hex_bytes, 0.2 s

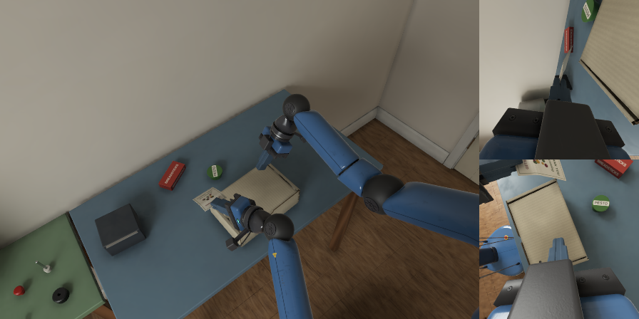R 2 842 620, -46 86 -23, -45 0 89, 0. L -132 837 486, -75 35 55, 21 93 -30, 0. Base. Camera 1000, -6 79 61, 100 8 0

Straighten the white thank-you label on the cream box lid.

800800800800800800FFF9DC8736AA8017CA7EBFF8800800800
